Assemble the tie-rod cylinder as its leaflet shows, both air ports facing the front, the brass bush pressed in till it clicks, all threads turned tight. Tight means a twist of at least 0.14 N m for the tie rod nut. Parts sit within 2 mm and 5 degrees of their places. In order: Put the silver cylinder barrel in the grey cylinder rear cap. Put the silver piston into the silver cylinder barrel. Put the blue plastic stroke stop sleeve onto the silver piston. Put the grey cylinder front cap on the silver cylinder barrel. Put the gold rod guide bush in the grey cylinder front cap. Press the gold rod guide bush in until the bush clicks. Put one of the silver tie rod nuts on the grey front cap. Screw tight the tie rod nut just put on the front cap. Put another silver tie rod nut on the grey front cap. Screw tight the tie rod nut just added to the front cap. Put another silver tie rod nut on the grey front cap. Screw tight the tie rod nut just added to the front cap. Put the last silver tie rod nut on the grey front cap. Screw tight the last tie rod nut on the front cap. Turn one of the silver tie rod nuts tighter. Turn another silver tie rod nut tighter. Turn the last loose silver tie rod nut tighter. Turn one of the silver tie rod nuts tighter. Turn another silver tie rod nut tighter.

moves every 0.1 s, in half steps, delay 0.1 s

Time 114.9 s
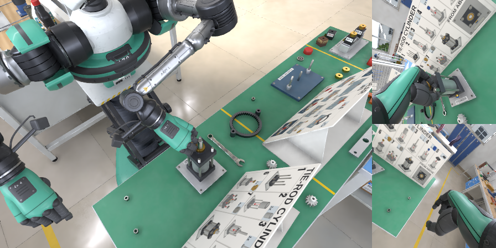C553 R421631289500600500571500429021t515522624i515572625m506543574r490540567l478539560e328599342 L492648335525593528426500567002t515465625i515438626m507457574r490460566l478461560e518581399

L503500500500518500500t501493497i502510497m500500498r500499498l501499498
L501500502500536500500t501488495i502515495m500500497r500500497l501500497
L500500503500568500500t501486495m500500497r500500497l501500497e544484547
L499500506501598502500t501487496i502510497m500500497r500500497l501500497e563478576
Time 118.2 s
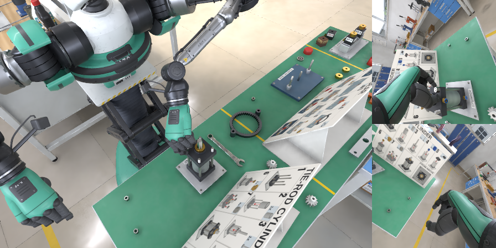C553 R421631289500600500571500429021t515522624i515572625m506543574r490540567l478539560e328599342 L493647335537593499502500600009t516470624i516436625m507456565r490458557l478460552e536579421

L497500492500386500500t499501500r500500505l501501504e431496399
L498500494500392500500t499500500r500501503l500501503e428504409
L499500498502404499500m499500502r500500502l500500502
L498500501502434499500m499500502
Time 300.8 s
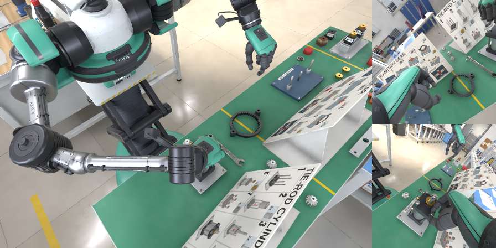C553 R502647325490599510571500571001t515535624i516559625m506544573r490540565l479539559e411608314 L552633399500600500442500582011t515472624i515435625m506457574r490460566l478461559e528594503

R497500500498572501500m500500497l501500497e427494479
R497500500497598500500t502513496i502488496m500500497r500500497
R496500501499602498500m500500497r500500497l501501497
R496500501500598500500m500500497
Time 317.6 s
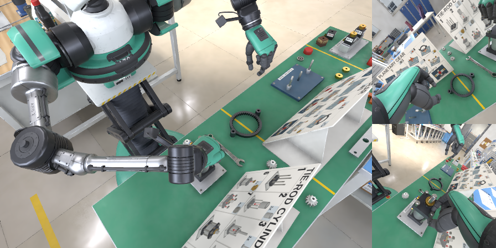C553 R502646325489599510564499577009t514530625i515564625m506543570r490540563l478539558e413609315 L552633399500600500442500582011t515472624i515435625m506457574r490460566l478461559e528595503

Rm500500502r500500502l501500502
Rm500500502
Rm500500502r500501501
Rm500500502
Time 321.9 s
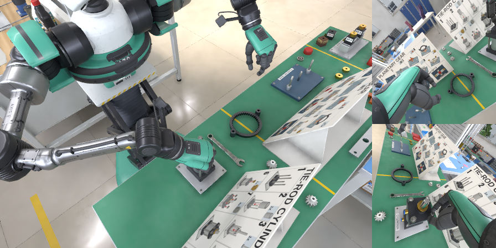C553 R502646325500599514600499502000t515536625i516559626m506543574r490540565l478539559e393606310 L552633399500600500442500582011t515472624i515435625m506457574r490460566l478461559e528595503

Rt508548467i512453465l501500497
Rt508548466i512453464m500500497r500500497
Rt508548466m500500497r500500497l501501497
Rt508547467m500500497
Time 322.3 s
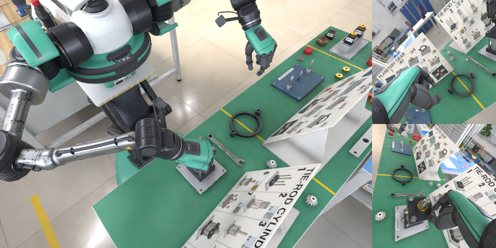C553 R501646325500599514600499501000t515539623i516560625m506544570r490540562l479539556e393606310 L551632399500600500442501582011t515472624i515435625m506457574r490460566l478461559e528595503

R504502499500504500500t507546468i512451464m500500497r500500497l500500498
R504504499501510502500t507545469m500500497r500500497l500500498
R503506500500520503500
R503506500498532501500m500500497r500501497l500501498
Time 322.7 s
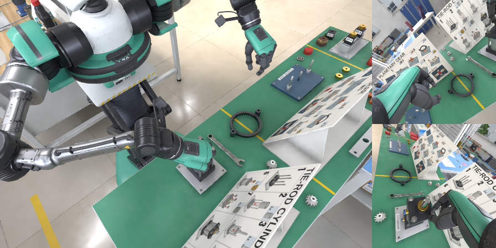C553 R501646325501599514600500494000t514539623i516560625m506544567r491540559l479540553e392606310 L551632399500600500442501582011t515472624i515435625m506457574r490460566l478461559e528595503

R503506498498542501500
R503506498498546501500t510545469m500500497l500501498
R502506496500546503500
R502506496500546503500t513545469m500501498r499501499l500501499
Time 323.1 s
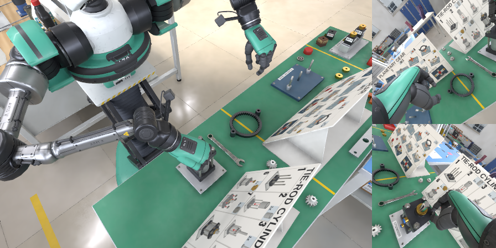C553 R502646326506599513593500464000t510540623i517559625m506544564r491541557l479541551e392605310 L551632399500600500442501582011t515472624i515435625m506457574r490460566l478461559e528595503

R501506494498548501500e516492501
R501506494498548501500
R500506493498544501500t518544470i510452466r500502499
R500506493500538503500
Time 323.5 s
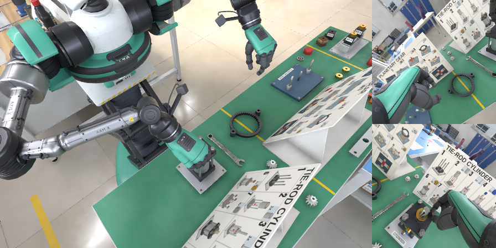C553 R502647326510599511574499433000t505542621i518557624m506545563r490543556l478542551e396604310 L552633399500600500442501582011t515472624i515435625m506457574r490460566l478461559e528595503

R499504491500530503500t521543470
hold
R497504492t524543469i510455467
hold
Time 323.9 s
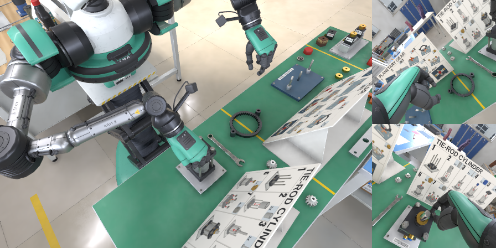C553 R503647326511599510568500426000t502544620i518555624m506545563r490543556l478542551e398604311 L552633399500600500442500582011t515472624i515435625m506457574r490460566l478461559e528595503

Rt527542470
Rt521525488i504472484
R485496493t495488506i499509504m500498501
R489492495t491482507i497522510
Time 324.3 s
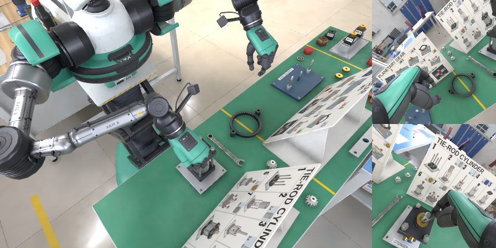C553 R503647326510599510568500426000t510560613i520536615m506547562r490543556l478542551e399604311 L552633399500600500442500582011t515472624i515435625m506457574r490460566l478461559e528595503

R492494496i498521509
R492492493t492479508i498521509
R491492494t493478509i498522509
Rt496469510i497531510m501498503r500499502l500499502
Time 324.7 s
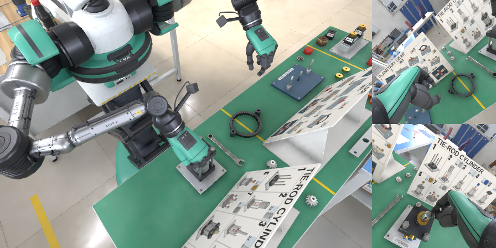C553 R503647326510599510568501426000t509560611i520537615m506547563r490543556l478542551e399604311 L552633399500600500442500582011t515472624i515435625m506457574r490460566l478461559e528595503

Rt501460513i495538511m501497506r500498506l501498505
Rt504454514i495545512m501498506r500498504l500499504
Rt505447515i493552511m500498509r500497504
Rt509444515i492558510r500498504l500500502
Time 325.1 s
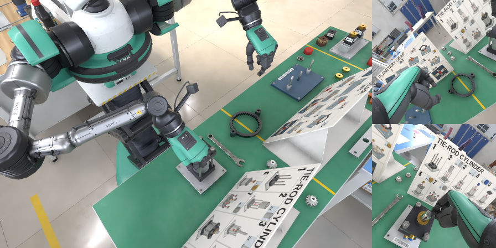C553 R503647326510599510568501426000t509560611i520537614m506546565r490541560l478540555e399604311 L552633399500600500442500582011t515472624i515435625m506457574r490460566l478461559e528595503

Rt509443515i491560509
Rt510442515i491561509m500500504
R491486494t511439515i491564508m500500504r500500502l500500502
R491472494t511438515
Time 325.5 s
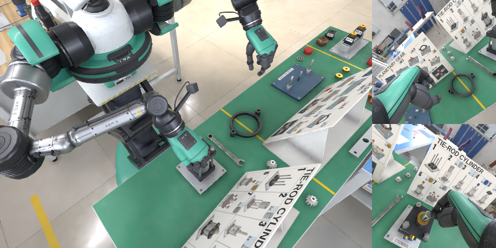C553 R503647326510599510568500426000t509560611i520537615m506545568r490539564l478540557e399604311 L552633399500600500442500582011t515472624i515435625m506457574r490460566l478461559e528595503

R491462494i491565507m500500504
R487484499t512447507i496541503m500499504r500501501l501500501
Rt499501499i503483500m500499503
Rt495522499i504470502
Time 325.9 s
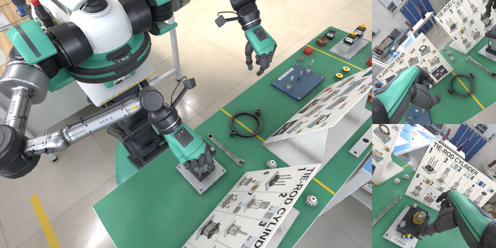C553 R501642325510599509567500426051t519501627i513591624m506544574r490540566l479540559e398603310 L551632399500600500442501582011t515472624i515435625m506457574r490460566l478461559e528595503

Rt495525499i503475501l500499501
Rt497515498
Rt499507499i500495500
Rt500503499
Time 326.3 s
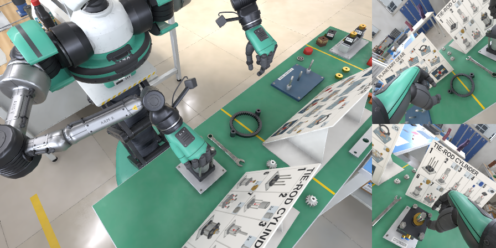C553 R502642325510599510567500426014t514527625i516567625m506544574r490540566l479539560e398603310 L552633399500600500442500582011t515472624i515435625m506457574r490460566l478461559e528595503

hold
hold
R500510500t500502500i499498500
R498518501t501510498i500493498m500500499r500500499l500500499
R498518501t500502500i499500500m500499500r499500500l501500500
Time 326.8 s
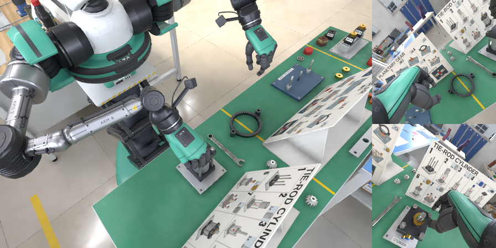C553 R502644325510599510567500426011t514528625i515566625m506544574r490540566l479539560e398603310 L552633399500600500442500582011t515472624i515435625m506457574r490460566l478461559e528595503

R500514500i499500500
Ri499502501m500500501r500500501e497496500
Rt500498500
hold
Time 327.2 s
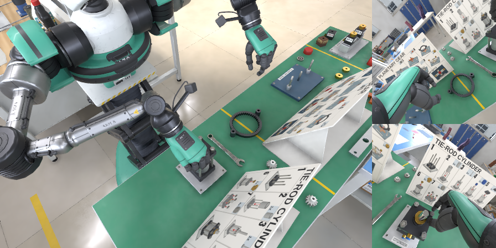C553 R502646325510599510567500426009t514530625i515564625m506544574r490540566l479539560e398603310 L552633399500600500442500582011t515472624i515435625m506457574r490460566l478461559e528594503

hold
hold
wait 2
R500500500500464500500
R502500499502428499500
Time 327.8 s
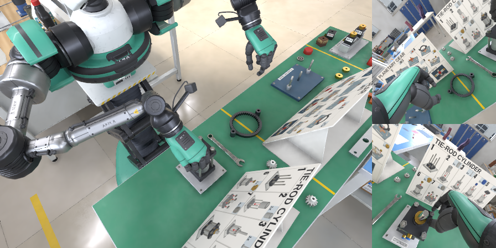C553 R502646325508599511579500439009t514530625i515565625m506544575r490540566l479539560e396604310 L552633399500600500442500582011t515472624i515435625m506457574r490460566l478461559e528594503

R500498497503414498500
R500498497503414498500
R502498499502414499500
R502498499502418499500
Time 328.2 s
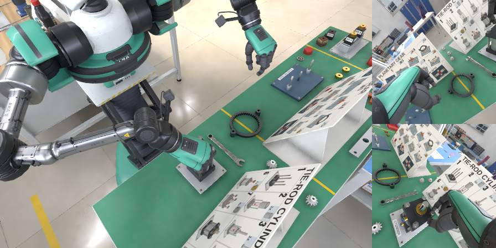C553 R501646325501599514600501490009t514530625i515565625m506544575r490540566l479539560e393605310 L552633399500600500442500582011t515472624i515435625m506457574r490460566l478461559e528594503

R502498499503448498500e516504501
hold
hold
R498498501499500498500
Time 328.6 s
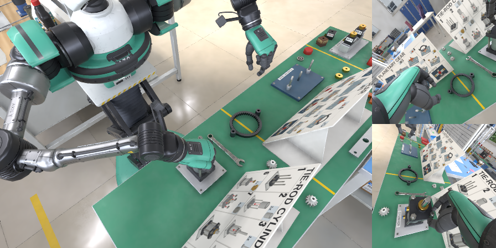C553 R502646325498599514599500513009t514530625i515565625m506544575r490540566l479539560e395606310 L552633399500600500442500582011t515472624i515435625m506457574r490460566l478461559e528595503

hold
R500500500500500500500
Rt500504500i500498500
R500504500t501506500i501496500
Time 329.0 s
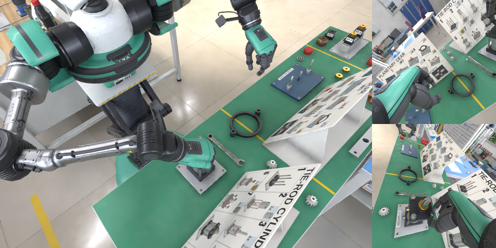C553 R502646325498599514599500513008t514531625i515564625m506544575r490540566l479539560e394606310 L552633399500600500442500582011t515472624i515435625m506457574r490460566l478461559e528595503

R500506500500498500500
Rt500505500i500496500
R501502502t500505500i500496500
Rt500500499i500495500
